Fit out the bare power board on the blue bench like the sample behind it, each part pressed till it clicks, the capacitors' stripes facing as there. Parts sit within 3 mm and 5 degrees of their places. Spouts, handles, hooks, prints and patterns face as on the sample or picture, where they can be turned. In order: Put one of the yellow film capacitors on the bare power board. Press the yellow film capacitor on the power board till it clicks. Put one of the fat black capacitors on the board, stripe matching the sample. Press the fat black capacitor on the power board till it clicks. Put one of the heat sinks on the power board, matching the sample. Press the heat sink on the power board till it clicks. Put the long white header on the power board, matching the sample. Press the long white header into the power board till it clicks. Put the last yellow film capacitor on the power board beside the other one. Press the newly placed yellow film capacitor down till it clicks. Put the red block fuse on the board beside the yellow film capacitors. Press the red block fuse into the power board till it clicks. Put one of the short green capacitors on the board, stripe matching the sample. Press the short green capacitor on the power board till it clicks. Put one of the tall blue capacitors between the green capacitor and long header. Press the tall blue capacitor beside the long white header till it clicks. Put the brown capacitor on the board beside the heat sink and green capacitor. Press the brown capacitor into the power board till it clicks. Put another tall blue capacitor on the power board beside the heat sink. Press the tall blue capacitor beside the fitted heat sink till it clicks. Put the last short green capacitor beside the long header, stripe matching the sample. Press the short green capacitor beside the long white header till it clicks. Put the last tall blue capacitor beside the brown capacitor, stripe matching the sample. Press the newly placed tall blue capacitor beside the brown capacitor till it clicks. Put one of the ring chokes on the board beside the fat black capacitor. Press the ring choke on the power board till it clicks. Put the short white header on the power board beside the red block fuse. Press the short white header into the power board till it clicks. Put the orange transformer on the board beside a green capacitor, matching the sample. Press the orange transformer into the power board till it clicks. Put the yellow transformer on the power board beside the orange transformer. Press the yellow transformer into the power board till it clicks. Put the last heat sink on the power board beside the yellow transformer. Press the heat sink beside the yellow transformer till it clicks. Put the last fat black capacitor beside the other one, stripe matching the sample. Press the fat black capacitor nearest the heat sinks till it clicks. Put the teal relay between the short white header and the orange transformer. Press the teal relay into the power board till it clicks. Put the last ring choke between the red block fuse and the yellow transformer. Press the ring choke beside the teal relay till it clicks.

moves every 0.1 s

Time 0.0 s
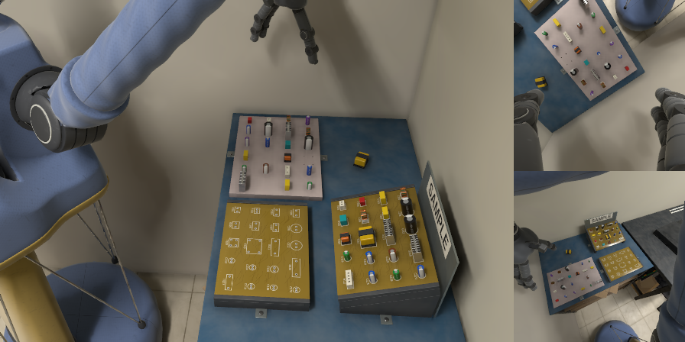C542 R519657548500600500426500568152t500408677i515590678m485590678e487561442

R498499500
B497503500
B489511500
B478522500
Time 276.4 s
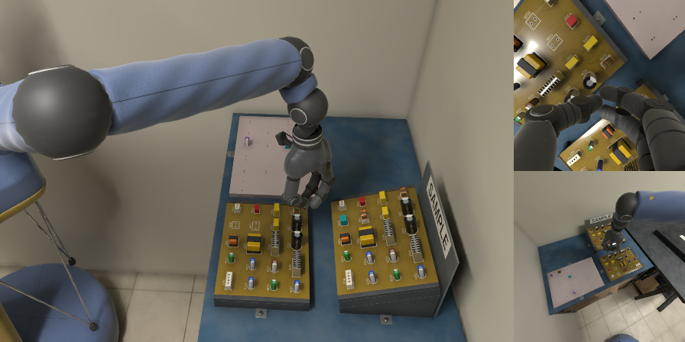C542 R529703457505600503573494568000t500493672i515509675m485510675e439592388

R497497551498467501500e523488533
R496497554499466501500e523488536
R496498553499466501500
R496498552499466501500
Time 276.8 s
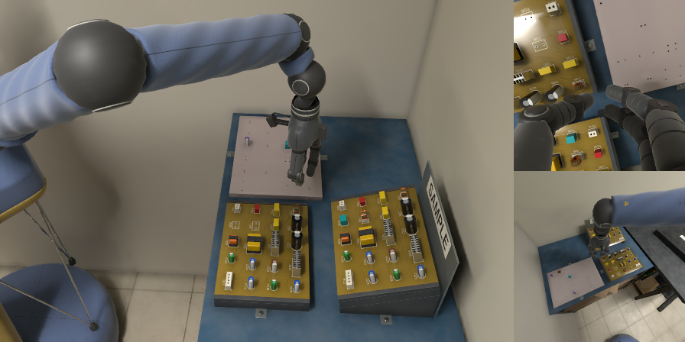C542 R528703479502600501530498595015t500481677i515518678m485518678e448585405

R496498553500466501500
R496498554501465501500
R496498553501465502500
R497498553501465502500
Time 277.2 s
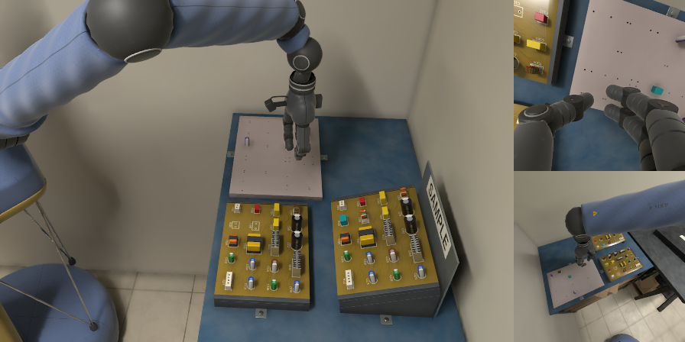C542 R526703503499600501477499597015t500480677i515518678m485518678e455578426

R497500553501467501500e512488550
R496502552501467501500e515497544
R496507548502468501500e520509536
R498515541502470502500e522517528
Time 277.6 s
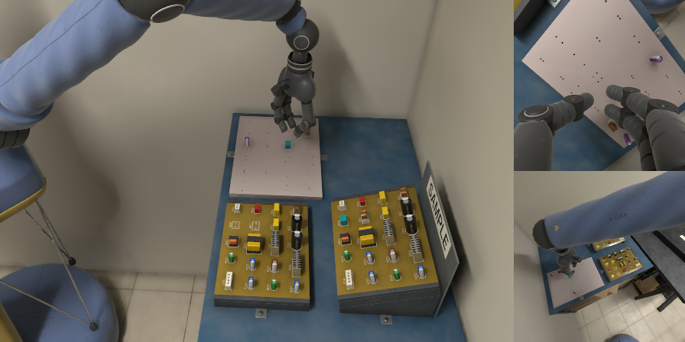C542 R525705526496600499433498574015t500480677i515518678m485518678e461575447

R498521530502474501500e523522520
R498523520502479501500e518518515
R498519509502486501500
R498514504501491500500
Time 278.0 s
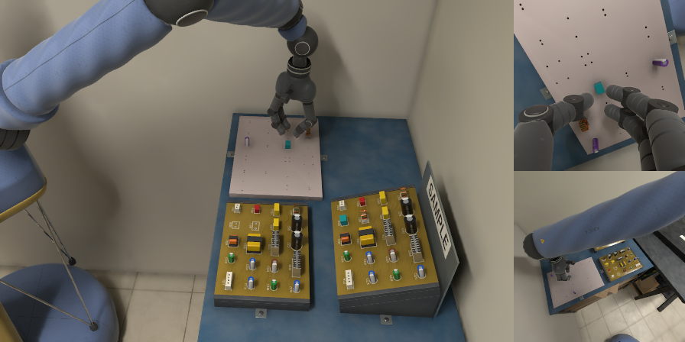C542 R525716536493600499413494549015t500480677i515518678m485518678e468581455

R498508501
R499502500501499499500
hold
hold
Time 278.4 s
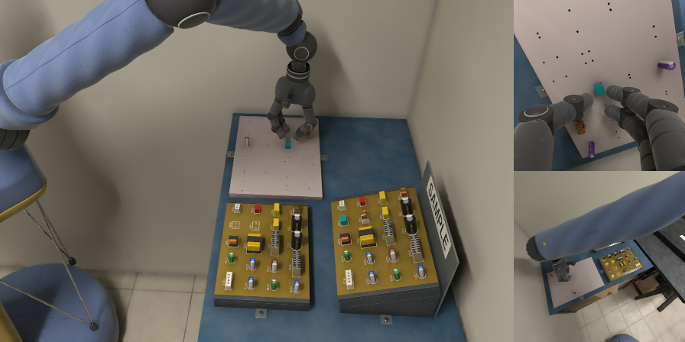C542 R525718536494600500411495545015t500480677i515518678m485518678e469582455

R499498500500500500500
hold
R498499500
R498502500
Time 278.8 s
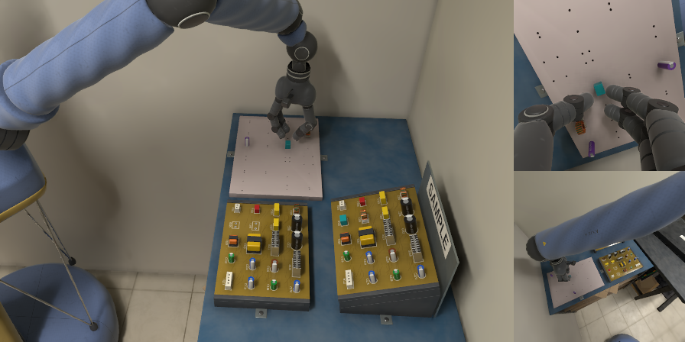C542 R525718536494600500411494545015t500480677i515518678m485518678e469582455

R498505500
R498509500
R498511500
R499510500
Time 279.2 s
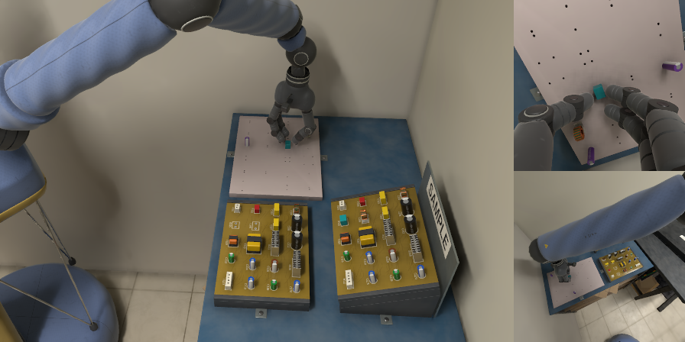C542 R525722536494600500411494545015t500480677i515518678m485518678e470584456

R499506500500500500500
R498502500
hold
hold
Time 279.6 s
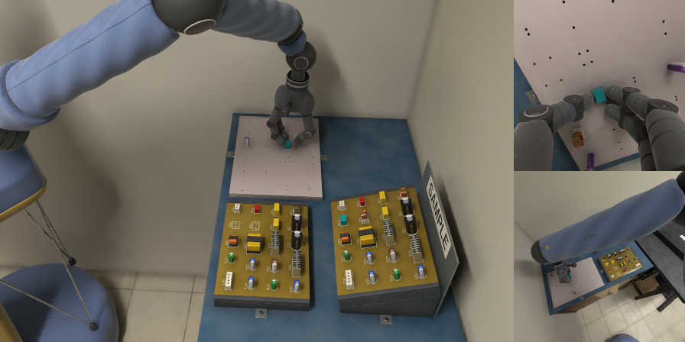C542 R525725536493600500411494545015t500480677i515518678m485518678e471585456

R499498500
Rt500504500i500496500m500496500
Rt500505500i500495500m500495500
Rt500505500i500495500m500495500
Rt500502500i500498500m500495500
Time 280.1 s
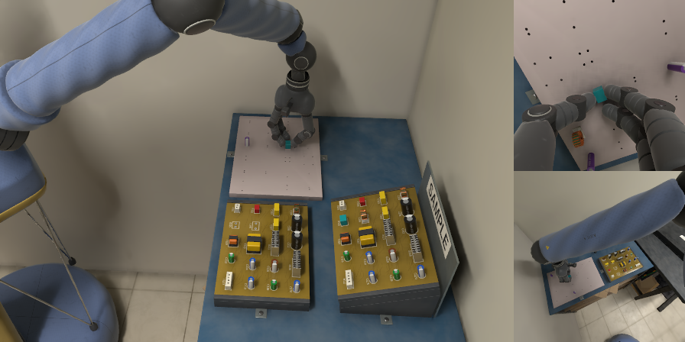C542 R525725536493600500411494545008t500484677i515516679m485514678e471585456

Rt500499500i500500499m500495500
Rm500495500
Rt500502499i500498499m500499499
Rt500505498i500496499m500499499
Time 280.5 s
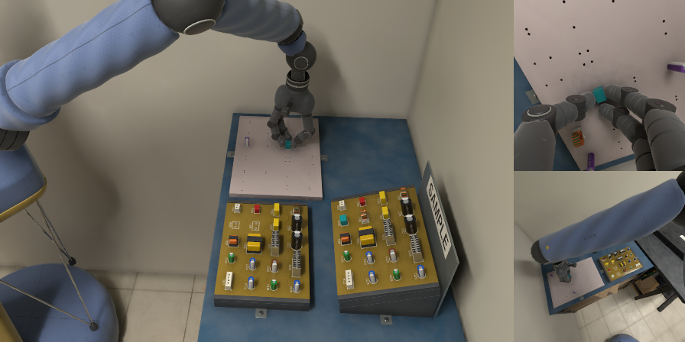C542 R525725536493600500411494545007t500483677i515516678m485509678e471585456

hold
Rt500503499
hold
hold
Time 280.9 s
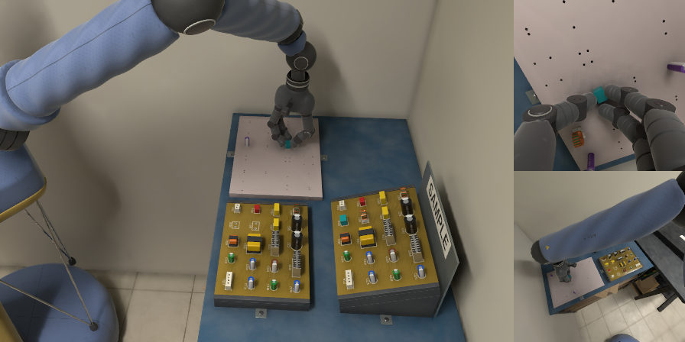C542 R525725536493600500411494545005t500485676i515516678m485509677e471585456

hold
R499494500
R499490500
R498486500
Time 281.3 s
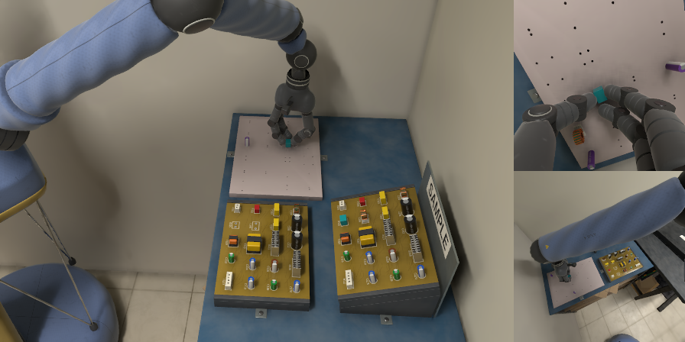C542 R525723536493600500411494545005t500485676i515516678m485509677e470584456

R498484500
R498489500
hold
hold
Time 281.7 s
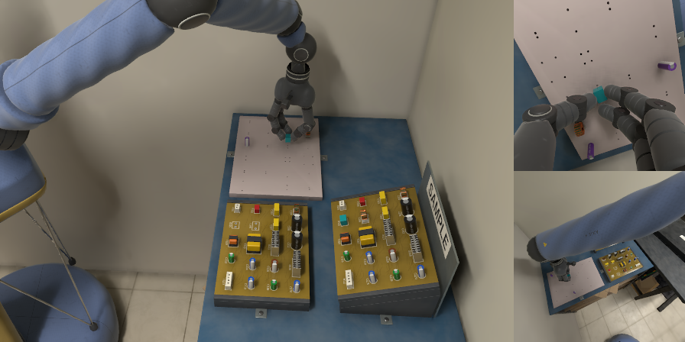C542 R524719536494600500411494545005t500485676i515516678m485509677e469582455

R499493499
R497486496
R493480488
R488479477500501500500
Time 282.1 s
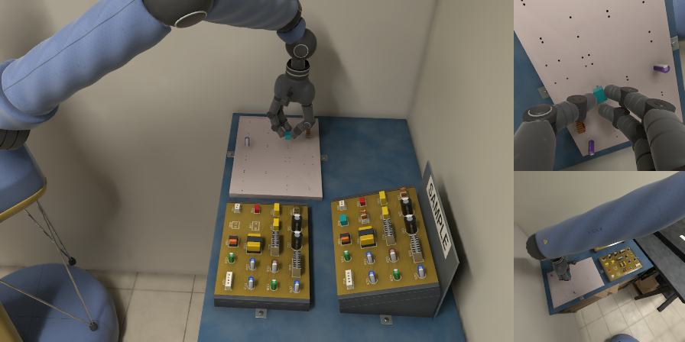C542 R524715534493600500411494545005t500485676i515516678m485509677e467580452

R483482464
R479488456
R477493452499501501500
R476497451
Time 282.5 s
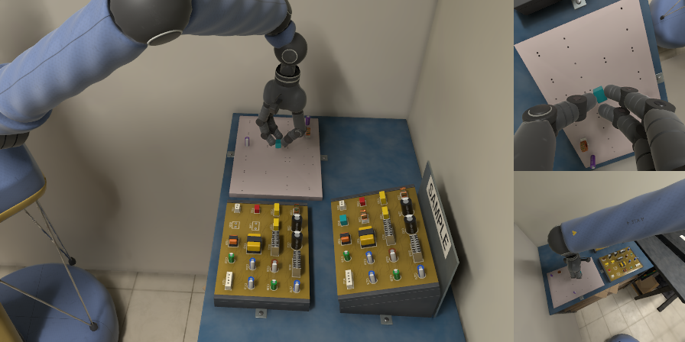C542 R515709515493600500412494547005t500485676i515516678m485509677e459579432

R477498452
R476498451498501500500e480503460
R476499451e472489472
R476499450e468486474
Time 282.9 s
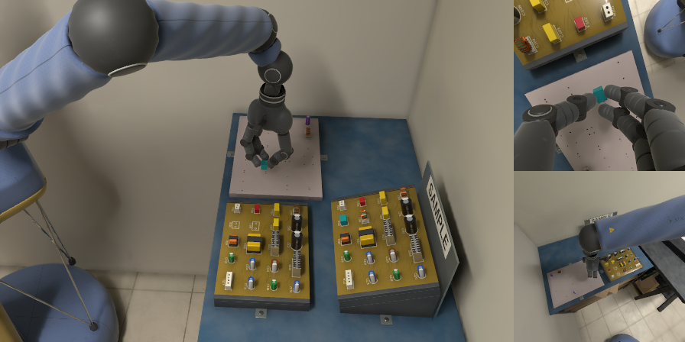C542 R507709497493600500412494548005t500485676i515516678m485509677e448578413

R476497450e469493469
R476498449499501501500e470499466
R477501450e471500469
R478504454e474502473
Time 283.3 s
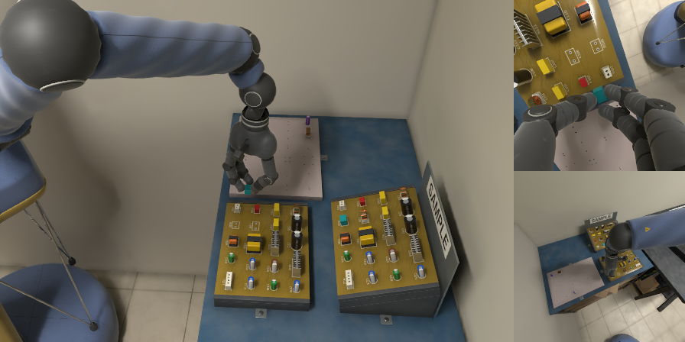C542 R497709474493600500413494548005t500485676i515516678m485509677e433576398

R482508462498501500500e483511474
R486512471e491513479
R491515482
R495514493
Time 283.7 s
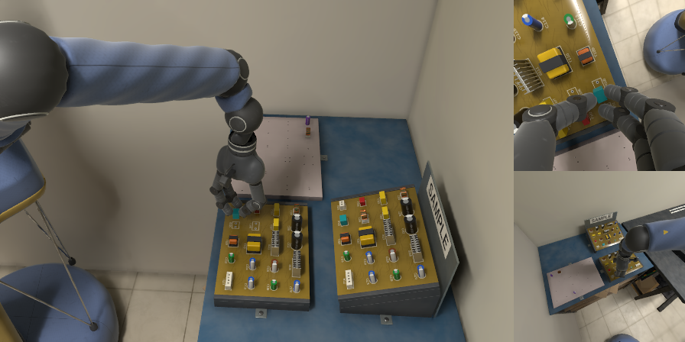C542 R490714459493600499413494549005t500485676i515516678m485509677e426580388

R498510498
hold
R499499500
R498498500500500500500
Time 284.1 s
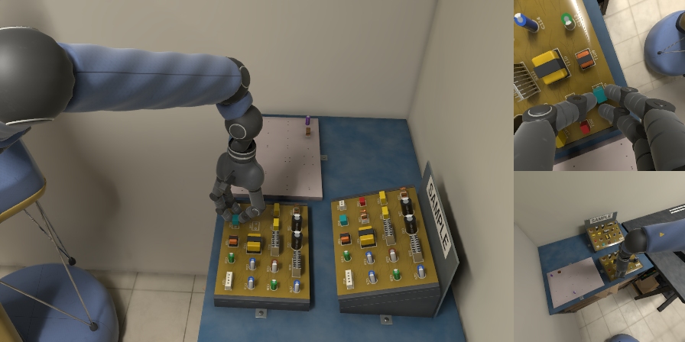C542 R490718458493600498413495549005t500485676i515516678m485509677e428581388

hold
hold
R500500500
R500502500500499501500
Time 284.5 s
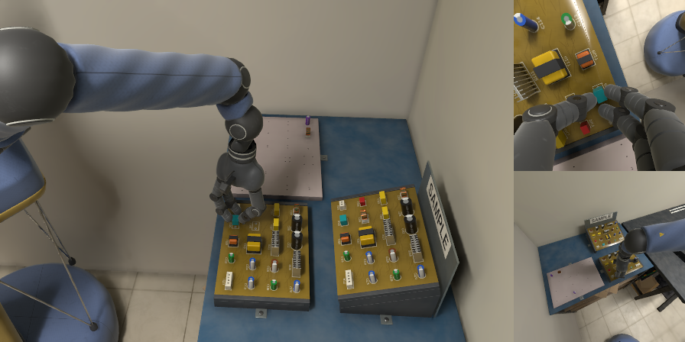C542 R490718458493600498413494549005t500485676i515516678m485509677e428581388

R499503500
R498502500
R498500500500497500500
R498499501500494500500
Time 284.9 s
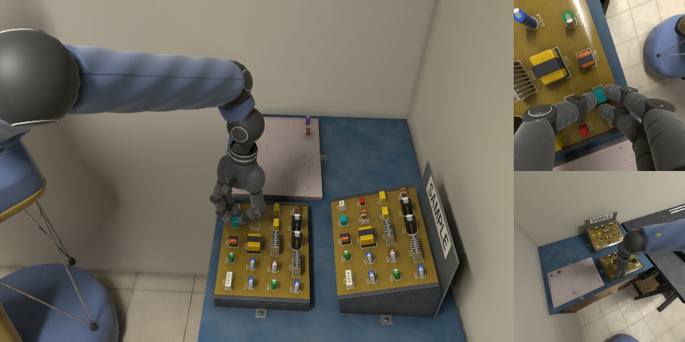C542 R490720458491600498412493547005t500485676i515516678m485509677e429582389

hold
hold
hold
Rt500501500i500498500
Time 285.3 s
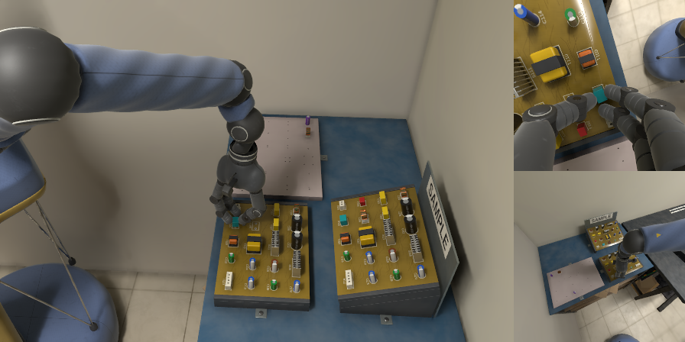C542 R490720458491600498410493544005t500485676i515516678m485509677e430582389

Rt500499500i500499500
Rt500498500i500501500m500502500
Rt500497500i500503500m500503500
Rt500497500i500504500m500505500
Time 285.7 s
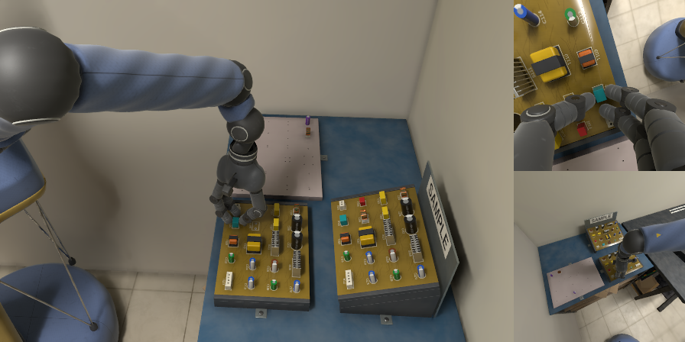C542 R490720458491600498410493544010t500482677i515517679m485511677e430582389

Rm500505500
Ri500501500m500506501
hold
R499496500
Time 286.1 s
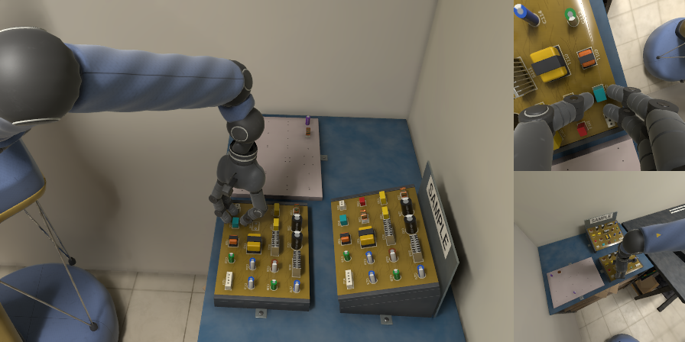C542 R490720458491600498410493544015t500481677i515520679m485517678e430582389

R498492500i500499499m500502500
R498489500501500500500
R497487499503500500500
R497489499503500500500
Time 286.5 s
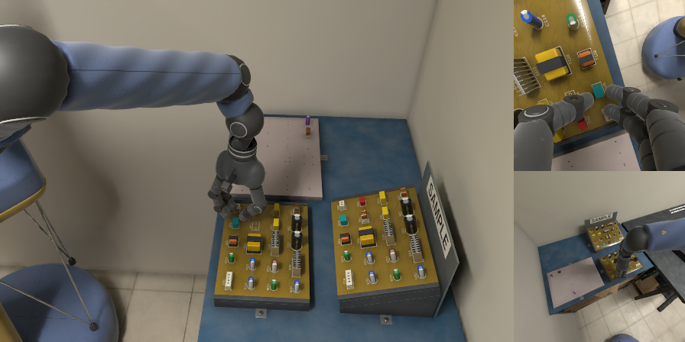C542 R489716458491600500410492544015t500481677i515518678m485519678e426580388

R497494500
hold
hold
hold
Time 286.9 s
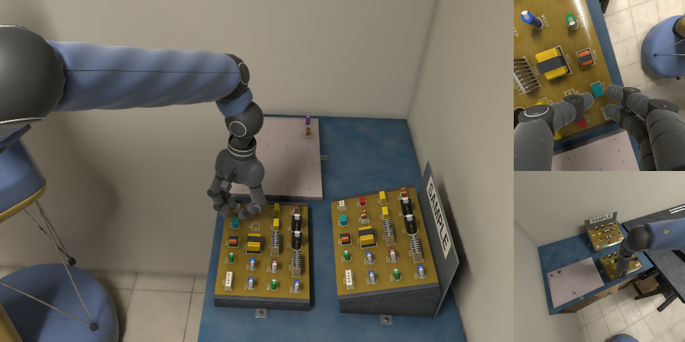C542 R489715458491600501410492543015t500481677i515518678m485519678e425580387

R491498500502500499500
R484498500503500499500
R485499500
R491501501
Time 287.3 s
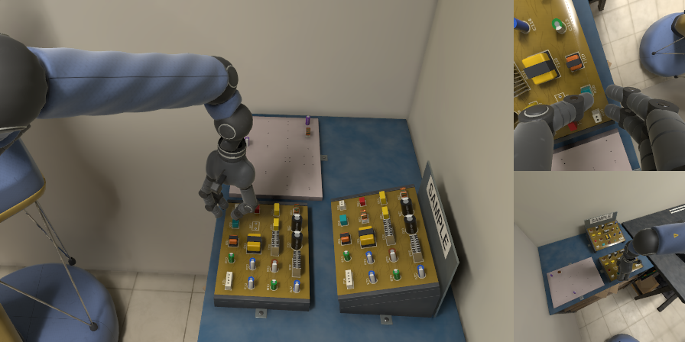C542 R484715458492600504410491543016t500480677i515518678m485519678e421581384

R497503501
R500504500
R502504498
R503506497
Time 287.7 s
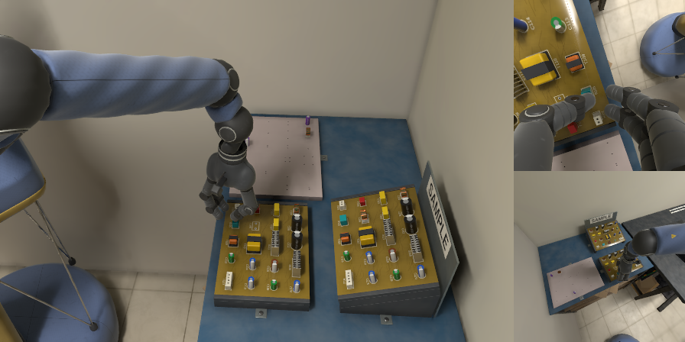C542 R485717458492600504410492543012t500484675i515518678m485519678e422582384

R505510497t500496501
R505513496t500493503
R504516497t500489505
R502517497t500485507
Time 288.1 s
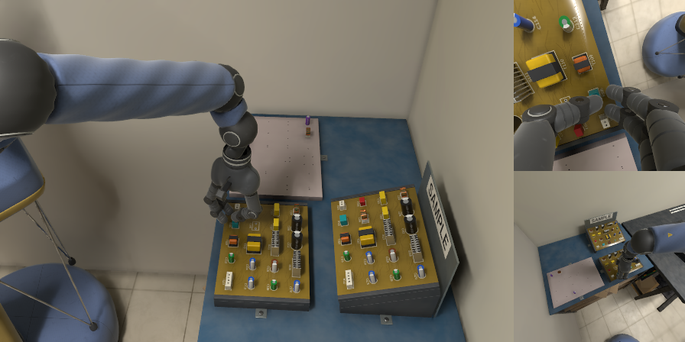C542 R487719457493600504410492543003t500493670i515518678m485519678e424583383

R499515499t500480510
R495513501t500475512
R489505504t500471513
R485496507t500469513
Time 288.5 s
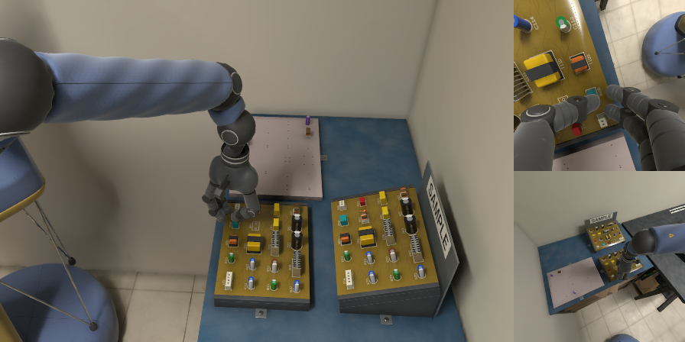C542 R486718458493600503410492543010t500486673i515518678m485519678e423583383

R488490505t500471510
R493485503t500476507
R497488502
Rt500511497
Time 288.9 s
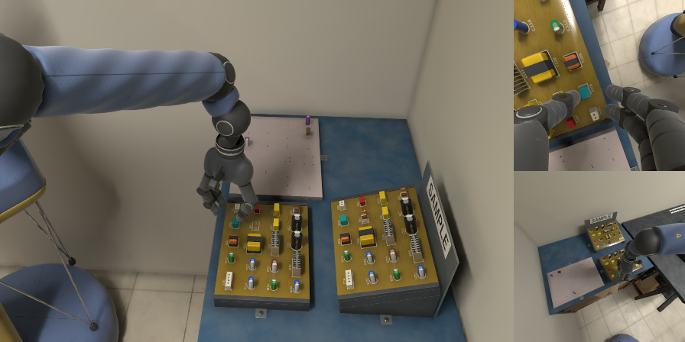C542 R484714459492600503410492543036t500460682i515518678m485519678e420580383

Rt500518495
Rt500517495
R499498500i500501500
R500494502t500509497i500496499m500495499
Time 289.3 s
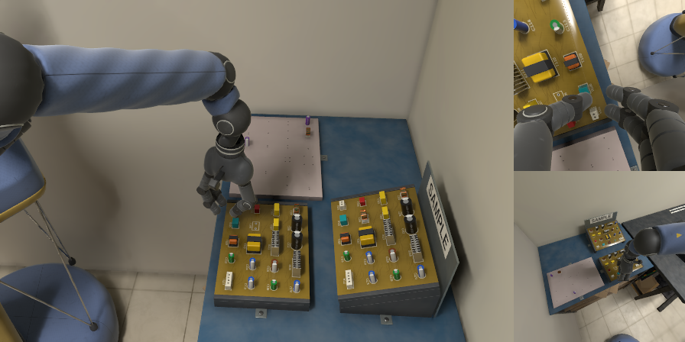C542 R484713459492600504410491543017t500479677i515519678m485519678e420580383

R502489506t500503499i500499500m500499500
R508488515t500508497i500494498m500494498e510497510
R514489523t500499501i500500501m500501501
R519492533499501499500i500501501m500501501
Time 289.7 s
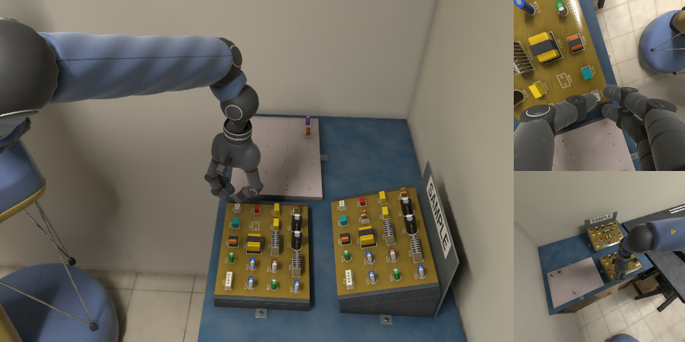C542 R489709467492600503410492544009t500484675i515516677m485515678e424578388

R523495539
R524497541m500501500
R524498541500501499500e538513525
R523499540e538518522
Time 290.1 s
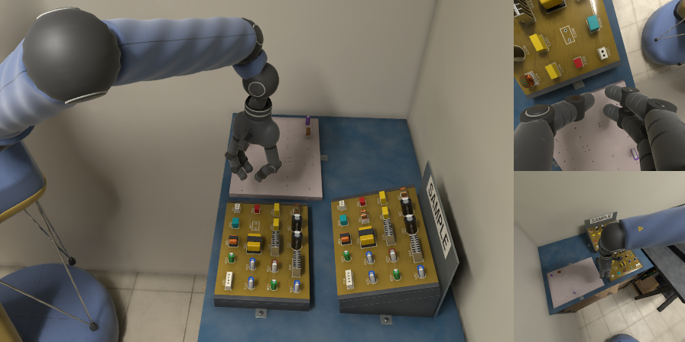C542 R500708485493600502411493545012t500482677i515517678m485517678e440581400

R523499539e540528518
R523499539500501499500e538525521
R522499537
R521498537
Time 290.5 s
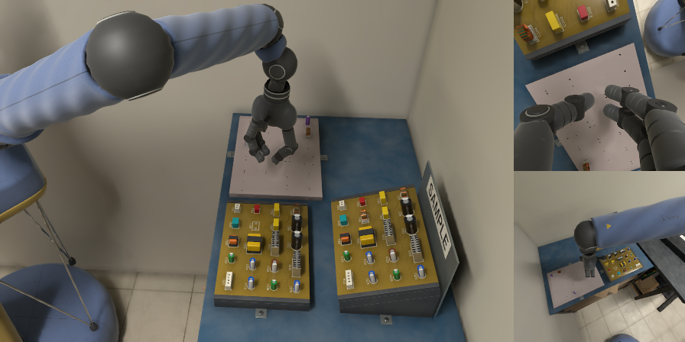C542 R511708502493600501411493546013t500482677i515517678m485517678e455587412

R522498540500501499500
R525498542
R527498543500501498500
R526499543
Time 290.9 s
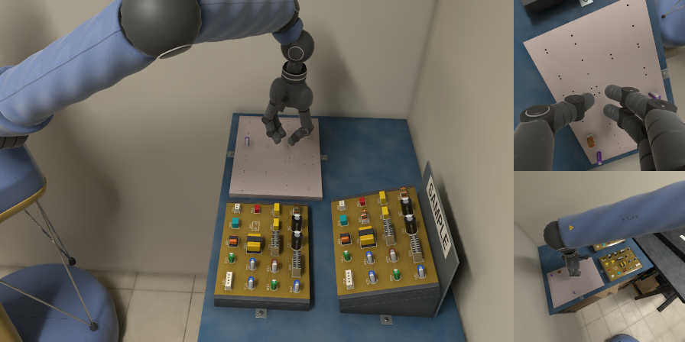C542 R522708521494600500412495547013t500482677i515517678m485517678e463583434

R526498543
R526498544
R525500542500501498500
R523503538
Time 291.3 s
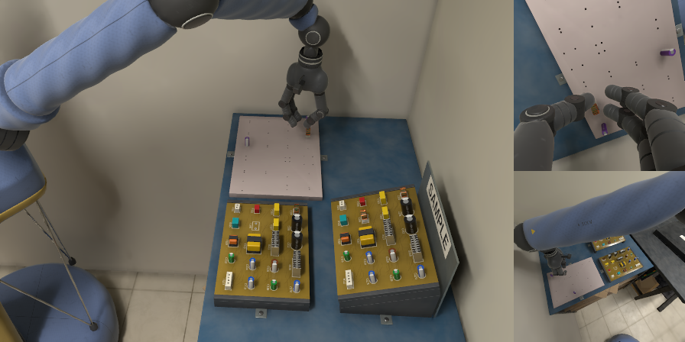C542 R534709540495600499412496548013t500482677i515517678m485517678e469583456

R519506531
R514509523e514518523
R509510514e515522510
R504510507e512518504
